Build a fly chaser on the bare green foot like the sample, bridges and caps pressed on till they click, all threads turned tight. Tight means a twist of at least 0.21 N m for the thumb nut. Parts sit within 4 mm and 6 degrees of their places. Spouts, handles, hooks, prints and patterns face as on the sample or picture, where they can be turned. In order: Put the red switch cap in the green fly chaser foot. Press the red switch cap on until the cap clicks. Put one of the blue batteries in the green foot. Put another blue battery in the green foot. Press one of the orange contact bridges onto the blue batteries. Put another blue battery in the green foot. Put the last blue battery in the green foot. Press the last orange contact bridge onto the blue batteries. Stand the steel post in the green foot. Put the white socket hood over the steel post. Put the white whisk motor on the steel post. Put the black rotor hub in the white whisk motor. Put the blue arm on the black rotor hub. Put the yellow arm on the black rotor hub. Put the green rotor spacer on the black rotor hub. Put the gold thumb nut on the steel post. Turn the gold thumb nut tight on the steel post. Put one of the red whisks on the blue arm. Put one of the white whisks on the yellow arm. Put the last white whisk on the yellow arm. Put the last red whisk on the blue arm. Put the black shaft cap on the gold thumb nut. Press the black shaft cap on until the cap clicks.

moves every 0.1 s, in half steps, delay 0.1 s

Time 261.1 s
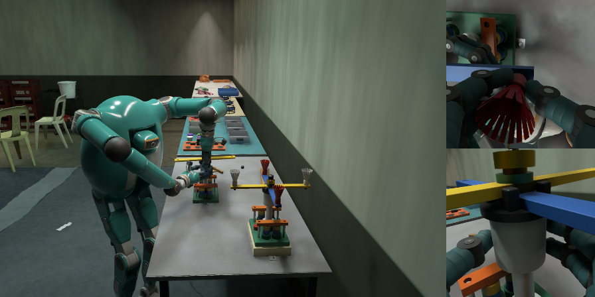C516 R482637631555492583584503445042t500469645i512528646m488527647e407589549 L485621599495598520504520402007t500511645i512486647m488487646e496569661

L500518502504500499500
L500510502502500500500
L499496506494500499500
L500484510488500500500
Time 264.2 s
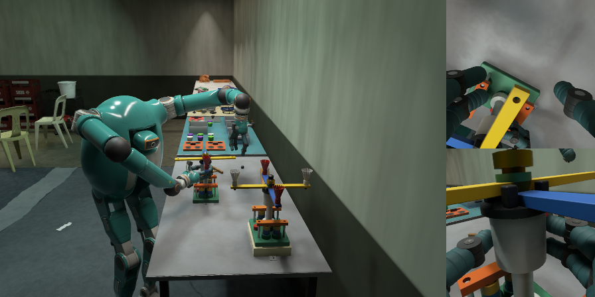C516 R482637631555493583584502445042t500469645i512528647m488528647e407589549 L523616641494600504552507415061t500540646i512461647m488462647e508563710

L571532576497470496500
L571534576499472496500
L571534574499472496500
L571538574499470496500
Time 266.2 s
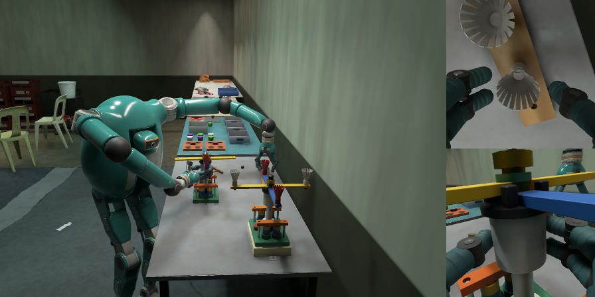C516 R482637631555493583584502445042t500469645i512528647m488527646e408589549 L561655681499600500589501455050t500534646i512467647m488467647e506578728

L498536500t500494500i500505500m500506500
L498516500t500494500i500505500m500506500
Lt500494500i500505500m500506500
Lt500494500i500505500m500506500
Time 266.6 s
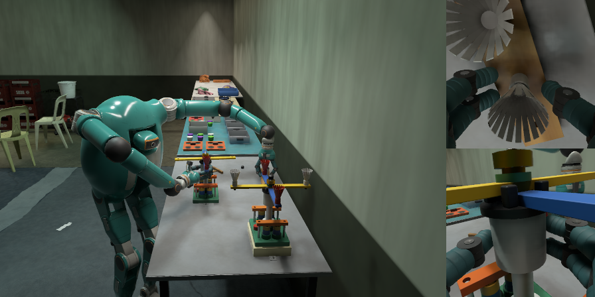C516 R482637631555493583584502445042t500469645i512528647m488527646e408589549 L561662681499600500589501455037t500527646i512472647m488474647e507582727

Lt500494500i500505500m500506500
Lt500494500i500505500m500506500
Lt500494500i500505500m500506500
Lt500494500i500505500m500506500
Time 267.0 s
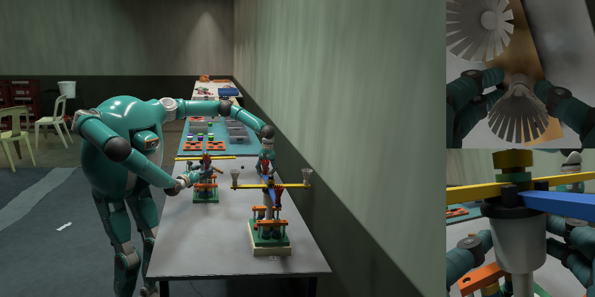C516 R482637631555493583584502445042t500469645i512528647m488527646e408589549 L561662681499600500589501455024t500520646i512478647m488481647e507582727

Lt500494500i500505500m500506500
Lt500494500i500505500m500506500
Lt500494500i500505500m500506500
Lt500496500i500505500m500506500
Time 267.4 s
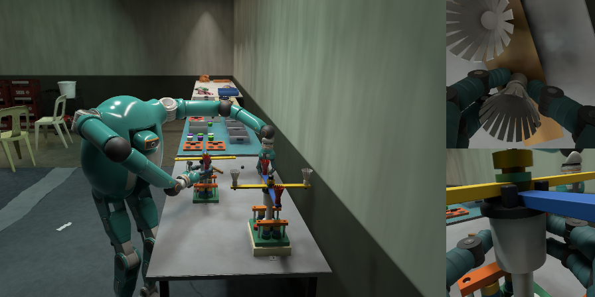C516 R482637631555493583584502445042t500469645i512528647m488527646e408589549 L561662681499600500589501455011t500514646i512483647m488487647e507582727

Lt500497499i500502499m500503499
L500500500t500492496i500505498m500506497
Lt500487493i500509496m500509495
Lt500486493i500510496m500510495
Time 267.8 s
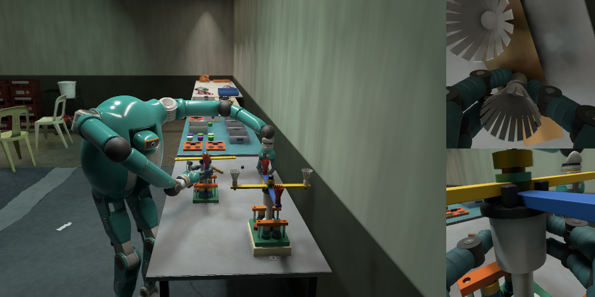C516 R482637631555493583584502445042t500469645i512528647m488527646e408589549 L561662681499600500589501455008t500512646i512484647m488489647e507582727

Li500511496
R500500500500502500500 L500498500
R498502500498508502500 L500484500m500509497
R498504502494510503500 L500466498
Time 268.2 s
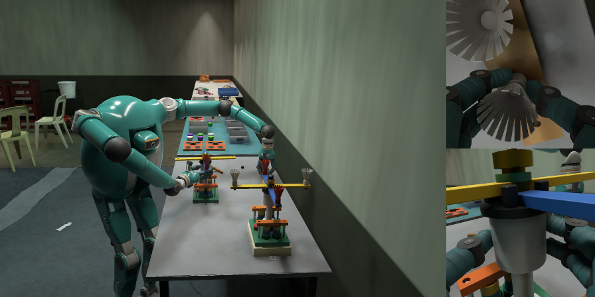C516 R482637631556493583583502444042t500469645i512528647m488527646e407589549 L561661681499600500589501455007t500511645i512485647m488490646e507582727

R498504502494508503500 L495440495500502500500
L488420488502506500500e497456507
R500502500502500500500 L474414472502512502500
R500500498504498499500 L457422455502520502500
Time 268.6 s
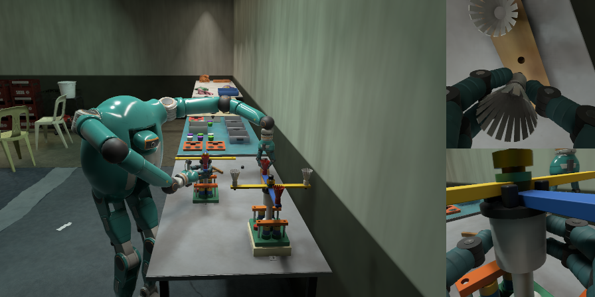C516 R482637631560496580580502440042t500469645i512528647m488527646e405589548 L559647679500600500588501452007t500511645i512485647m488490647e506576728

R500500498502498500500 L447430447502526502500
L445432445502528502500
L444436441502528502500
L442440440502528502500
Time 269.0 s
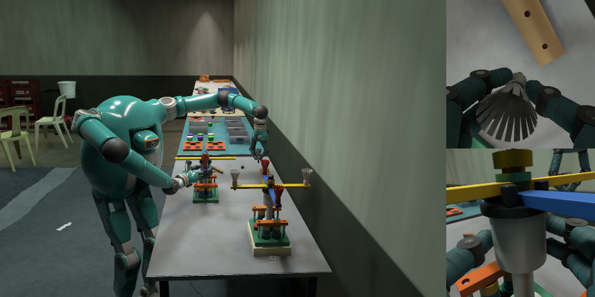C516 R482637631559494581581502441042t500469645i512528647m488527646e406590548 L548631668499600502577502436007t500511645i512485647m488490647e505569728

L440442440502528502500
L440440440502528502500
L440440440502528502500
L440440440502528502500
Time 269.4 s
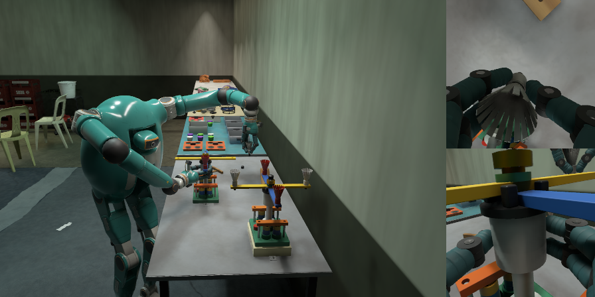C516 R482637631559494581581503441042t500469645i512528647m488527646e406590548 L534618655500600505561504421007t500511645i512485647m488490647e506564722

L440444438502528502500e502474455
L437452436502528502500e501474449
L435472437502526502500
L440492442500520500500
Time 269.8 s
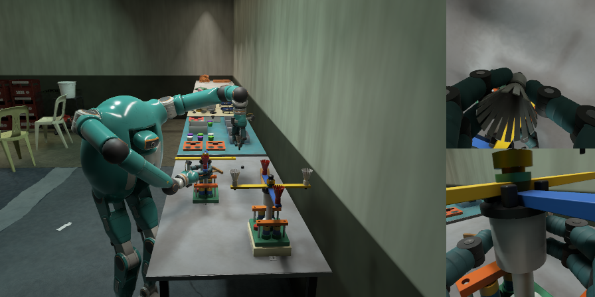C516 R482637631559494581581503441042t500469645i512528647m488527646e406590548 L521607641500600506543506410007t500511645i512485647m488490647e507559712

L462514462500512500500
L485524483
L497520496
hold
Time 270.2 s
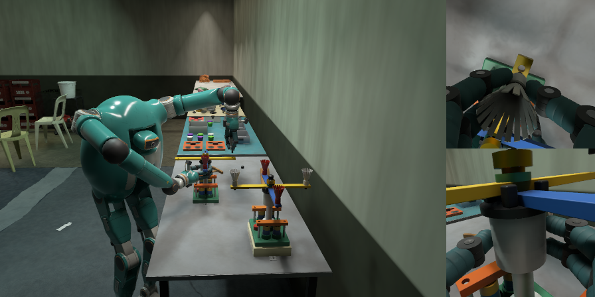C516 R482637631559494581581503441042t500469645i512528647m488527646e406590548 L514610634501600507536506407007t500511645i512485647m488490647e507560704

hold
hold
L502508498503500504500
L504514497507500507500
L504516497t500488495i500512495
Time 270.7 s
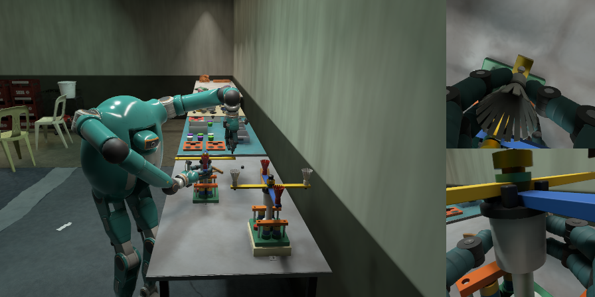C516 R482637631559494581581502441042t500469645i512528647m488527646e406590548 L514611634500600507536507407007t500511645i512485647m488490647e507561704

L502512498502500502500
L500512500
L500514500500500502500
L506522501500500510500
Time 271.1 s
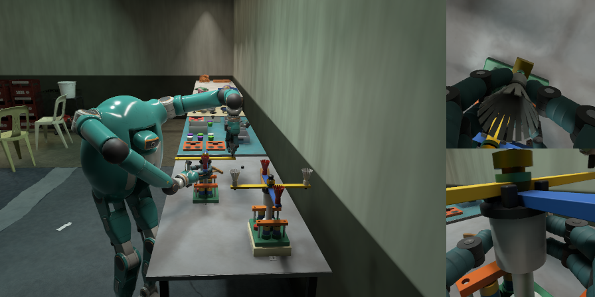C516 R482637631559494581581503441042t500469645i512528647m488527646e406590548 L514614634498599510535511407007t500511645i512485646m488490646e508562702

L510528500499500516500
L508520501500500512500
hold
R498500500
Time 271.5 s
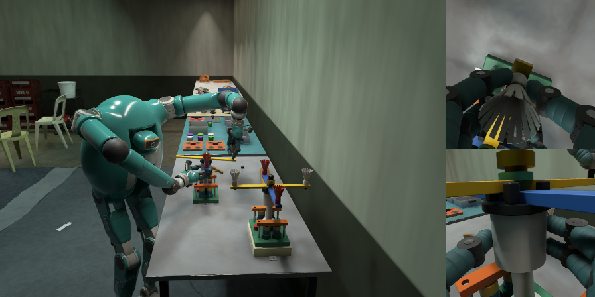C516 R482637631559494581581503441042t500469645i512529647m488527646e406590548 L516618634489599510534513407007t500511645i512485646m488490646e508565701

hold
L500506500
L500514500498500502500
L500522500499500506500
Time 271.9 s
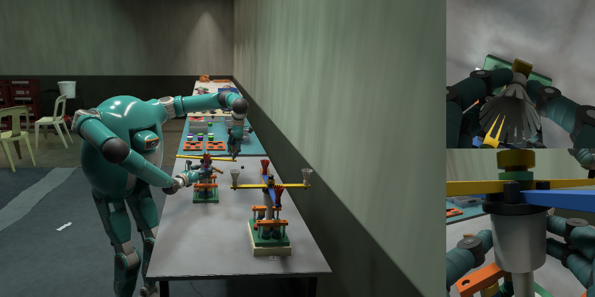C516 R482637631559494581581503441042t500469645i512529647m488527646e406590548 L516619634488599510534513407006t500511645i512485646m488490646e508566701

L500524500
L500522500501500504500
L500516500
hold
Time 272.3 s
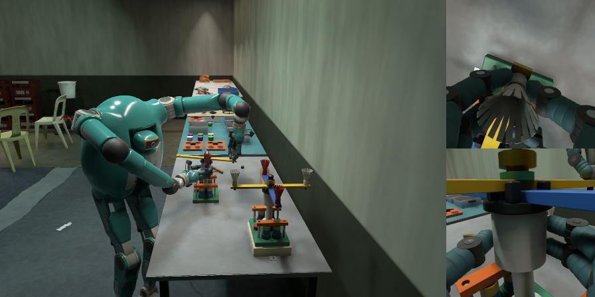C516 R482637631559494581581504441042t500469645i512529647m488527646e406590548 L516622634485598510534515407006t500511645i512485646m488490646e509568701

L494500499499500496500
L490488500500500488500
L487482498501500486500
L489482498501500486500
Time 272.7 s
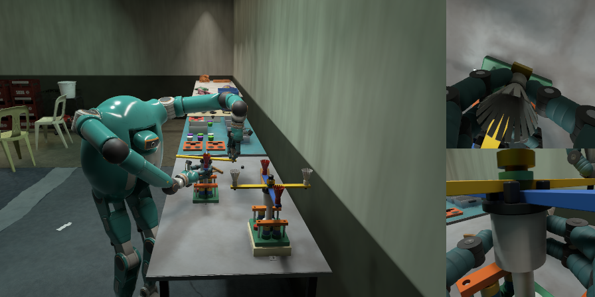C516 R482637631559494581581503441042t500469645i512529647m488527646e405590548 L515620634492599510535513407006t500511645i512485646m488491646e508566701

hold
L498496500
L500498502500500500500
hold
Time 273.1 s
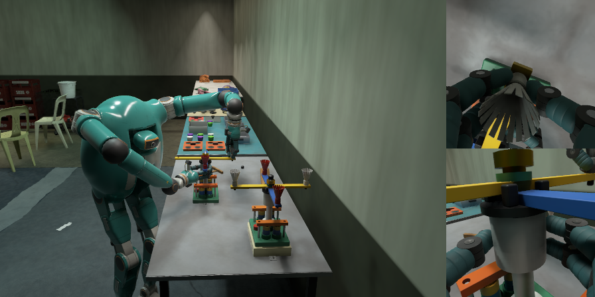C516 R482637631559494581581502441042t500469645i512528647m488527646e405590548 L514619634496599511535511407006t500511645i512485646m488491646e508565701

R500500500500500500500 L500500500t500491496i500509497m500506497
Lt500497499i500503499m500502499
Lt500501500i500499500m500499500
Lt500502500i500498500m500498500
L500498500t500503500i500497500m500497500
L502484502t500504500i500496500m500496500
L508470509500498500500t500513500i500487500m500485500
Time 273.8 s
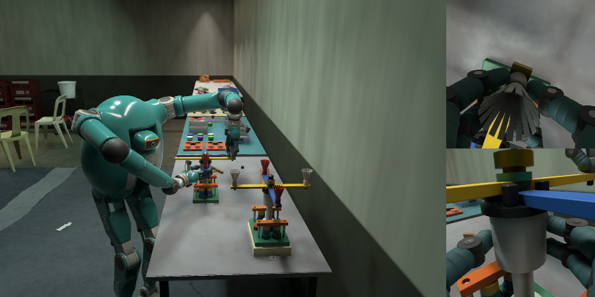C516 R482637631559494581581502441042t500469645i512528647m488527646e406590548 L514619634496599511535511407011t500514646i512482646m488488647e508565702

R500500500 L532472533500492498500t500520500i500480500m500478500
L561482556498486498500t500522500i500479500m500477500
L577496565498480498500i500488500
L583508566498476498500i500496500
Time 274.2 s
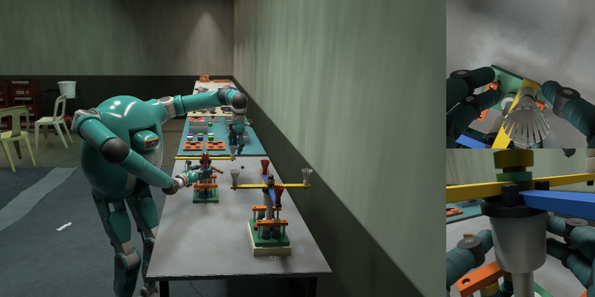C516 R482637631559494581581502441042t500469645i512528647m488527646e406590548 L523613642496600509542510410053t500535646i512463647m488467647e508563710

L587516563498474498500
L587520561498474498500e497504529
L585522562497474496500e498504523
L581520564497474496500
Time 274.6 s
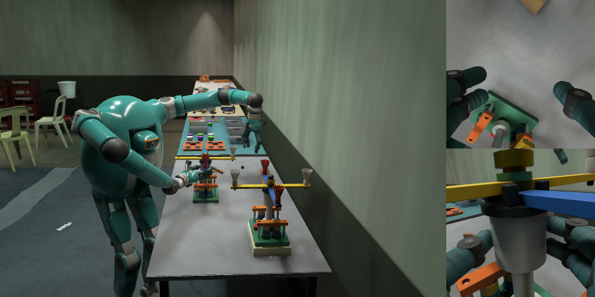C516 R482637631559494581581502441042t500469645i512528647m488527646e406590548 L540616654495600507557508418061t500539646i512461647m488462647e507564716

L576522571497474496500
L571526576497476496500
L560532580499476496500
L546538585499474496500
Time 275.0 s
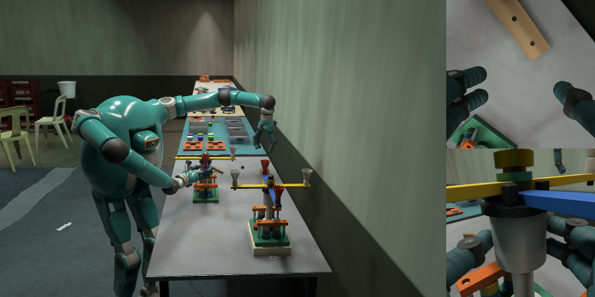C516 R482637631559494581581502441042t500469645i512528647m488527646e406590548 L557621669496600503572505431061t500539646i512461647m488462647e507566720

L528550586497474496500
L513560583497474496500
L499572571499478496500
L490576557499482496500
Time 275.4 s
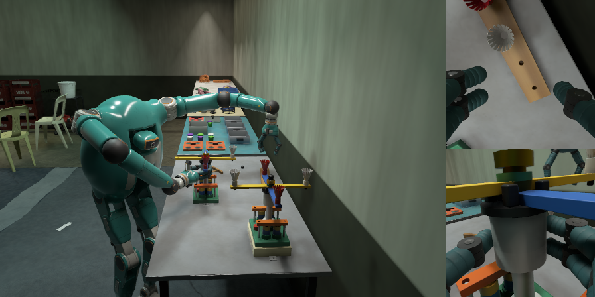C516 R482637631559494581581502441042t500469645i512528647m488527646e406590548 L564632687498600501584503446061t500539646i512461647m488462647e505570730

L488564535500488498500
L491544516
L494522503
L498506500
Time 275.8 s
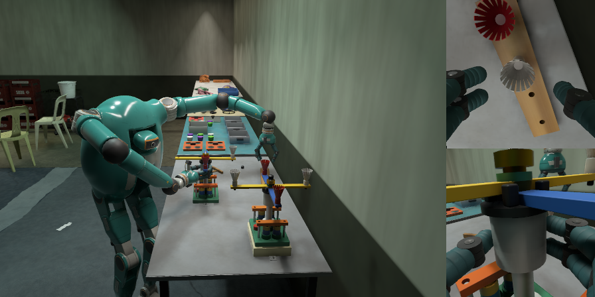C516 R482637631559494581581502441042t500469645i512528647m488527646e406590548 L563645696499600501589501455061t500539646i512461647m488462647e503573737

hold
hold
L502516498t500495500i500505500m500505500
L502536498
L500556498t500495500i500505500m500505500
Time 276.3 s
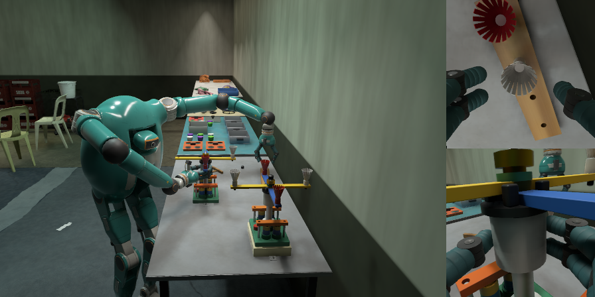C516 R482637631559494581581502441042t500469645i512528647m488527646e406590548 L563647696499600501589501454060t500539646i512462647m488462647e503574737

L500566500t500495500i500505500m500505500
L500556500t500495500i500505500m500505500e504518489
L500534502t500495500i500505500m500505500
L500512500t500494500i500505500m500505500
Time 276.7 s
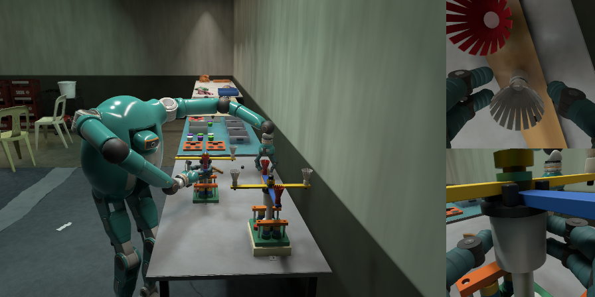C516 R482637631559494581581502441042t500469645i512528647m488527646e406590548 L563660696499600501589501454047t500532646i512468647m488468647e504579735

Lt500494500i500505500m500505500
Lt500494500i500505500m500505500
L500500500t500494500i500505500m500505500
Lt500494500i500505500m500505500
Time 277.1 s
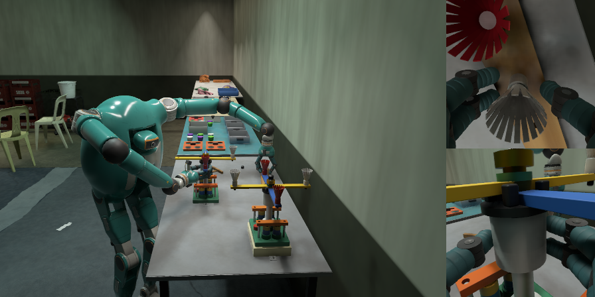C516 R482637631559494581581502441042t500469645i512528647m488527646e406590548 L563662696499600501589501454035t500526646i512474647m488474647e504580734

Lt500494500i500505500m500505500
Lt500494500i500505500m500505500
Lt500494500i500505500m500505500
Lt500494500i500505500m500505500
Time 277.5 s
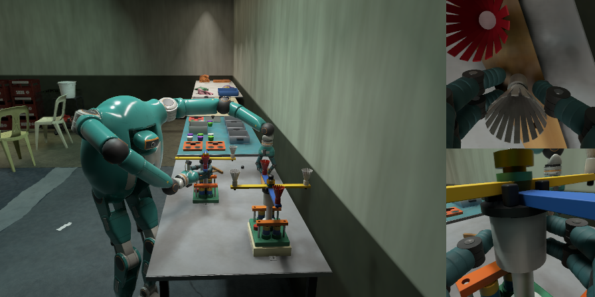C516 R482637631559494581581502441042t500469645i512528647m488527646e406590548 L563662696499600501589501454022t500519646i512479647m488480647e504580734

Lt500494500i500505500m500505500
Lt500494500i500505500m500505500
Lt500499500i500505500m500505500
Li500500499m500505500
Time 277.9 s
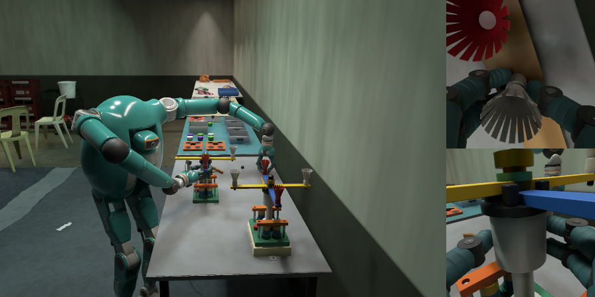C516 R482637631559494581581502441042t500469645i512528647m488527646e406590548 L563662696499600501589501454011t500513646i512484647m488485647e504580734

Lt500496498i500503499m500502499
Lt500489496i500506498m500504498
Lt500485494i500510497m500506497
L500498500t500489495i500509497
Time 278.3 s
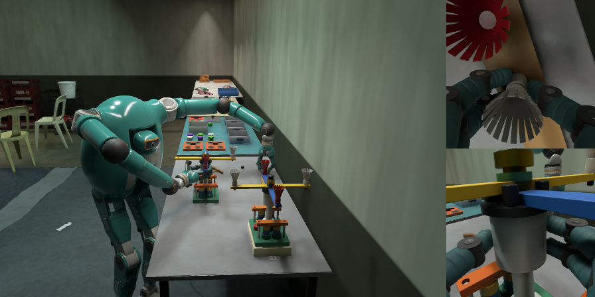C516 R482637631559494581581502441042t500469645i512528647m488527646e406590548 L563662696499600501589501454009t500512646i512484647m488487647e504580734

L500484500t500490496
L500464500i500510496m500507497
L496436499
L489414494498502500500
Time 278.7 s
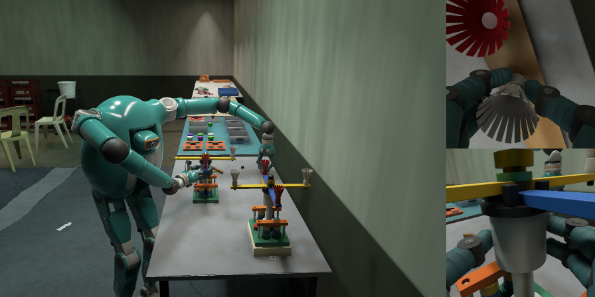C516 R482637631559494581581502441042t500469645i512528647m488527646e406590548 L563658696499600501589501455008t500510645i512484647m488487646e504578735

L470408481498510500500t500489495
L450418471500516502500
L434434461500520502500t500488495i500511496m500507497
L425446455498524500500t500487494i500512496m500509497
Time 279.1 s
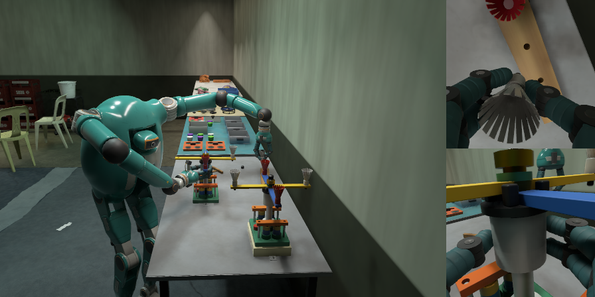C516 R482637631559494581581502441042t500469645i512528647m488527646e406590548 L556640692499600500586501449007t500511646i512485647m488487646e501569740

L418454452498526500500
L416460451498526502500
L414466451498526502500
L414468451500526502500
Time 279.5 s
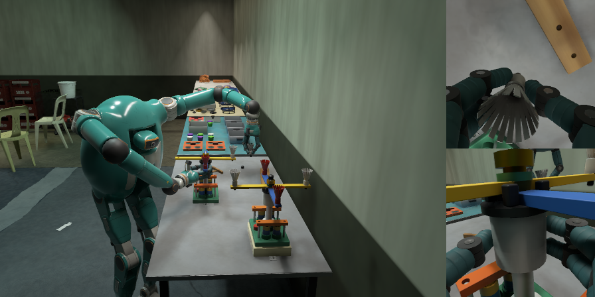C516 R482637631559494581581502441042t500469645i512528647m488527646e406590548 L538629682499600500574500433007t500510645i512485647m488488646e498564744

L413468449500526502500
L413468449498526502500e504484487
L413466449498526502500
L413468449498526502500
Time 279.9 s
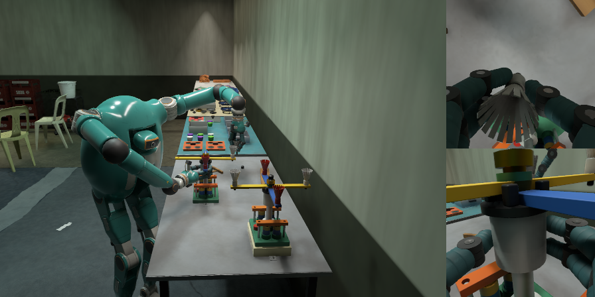C516 R482637631559494581581502441042t500469645i512528647m488527646e406590548 L519622671499600500560500420007t500510645i512485647m488488646e498561743

L413470449499526504500
L413468449498526502500
L411468449500526502500
L412468451500526502500
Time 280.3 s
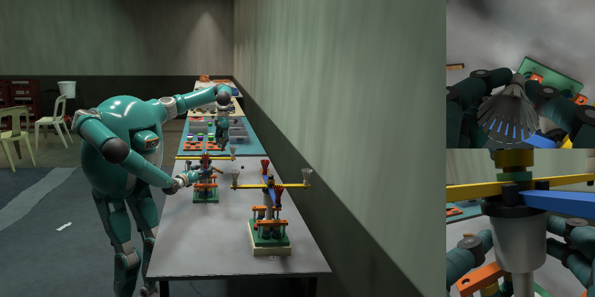C516 R482637631559494581581502441042t500469645i512528647m488527646e406590548 L500615660498600499542500409007t500510645i512485647m488488646e501560735

L413468449498526502500e516482434
L413468449498526502500
L413468449498526502500
L413470449498526502500
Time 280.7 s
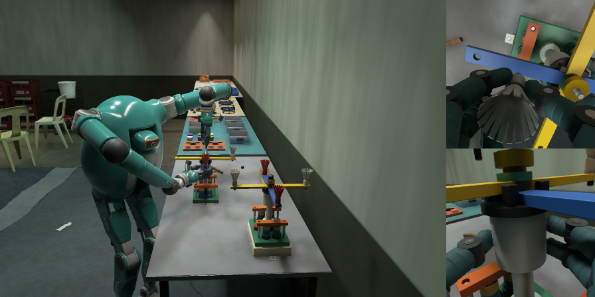C516 R482637631559494581581502441042t500469645i512528647m488527646e406590548 L481608650497600500524500403007t500510645i512485647m488488646e505556721

L411474449500526502500
L409482450500524502500
L414502451498520502500
L425522457498514502500e488498415
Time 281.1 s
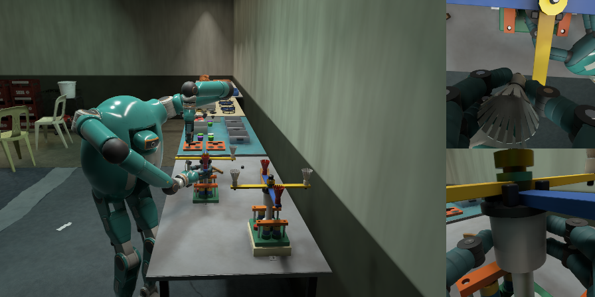C516 R482637631559494581581502441042t500469645i512528647m488527646e406590548 L461602639497600501504501400007t500510645i512485647m488488646e505553699

L452534472500508502500e492506445
L480534490
L494520499
hold
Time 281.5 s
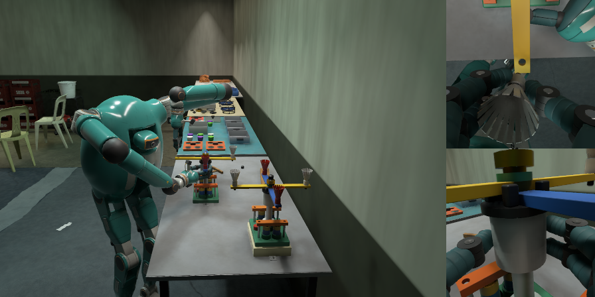C516 R482637631559494581581502441042t500469645i512528647m488527646e406589548 L450608632496600501497501400007t500510645i512485647m488488646e503554686

hold
hold
L505508495504502497500
L508516490509502494500
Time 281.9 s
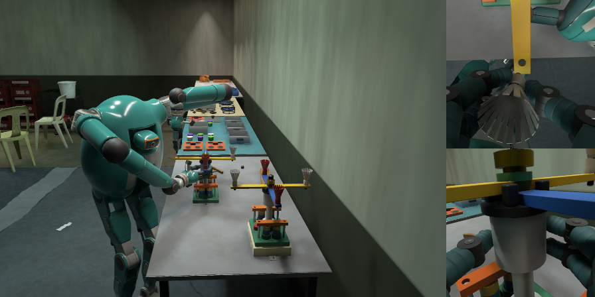C516 R482637631559494581581502441042t500469645i512528647m488527646e406590548 L450609632496600501497501400007t500510645i512485647m488488646e504555686

L506518491509500496500
L505516495506500497500
L502514500
L500512498500500498500
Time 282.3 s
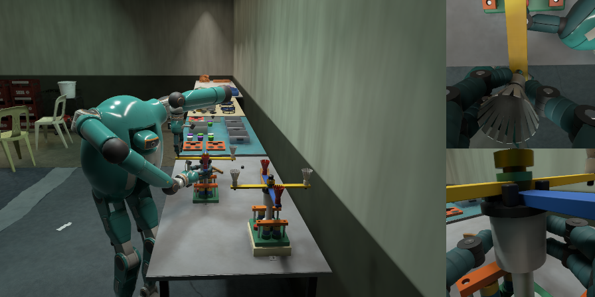C516 R482637631559494581581502441042t500469645i512528647m488527646e406590548 L451613631499600507496507400007t500510645i512485647m488488646e503556682

L494520499500500490500
Ri500487497 L488528500501500484500
L490520500
L498508500499500496500
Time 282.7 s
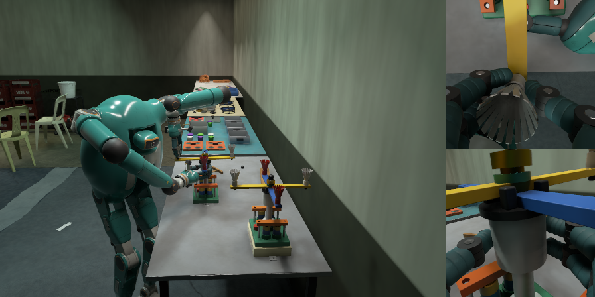C516 R482637631559494581581502441042t500469645i512528646m488528646e406590548 L450618631507600507497507400007t500510645i512485647m488488646e502556677

hold
hold
hold
L500512500502500498500
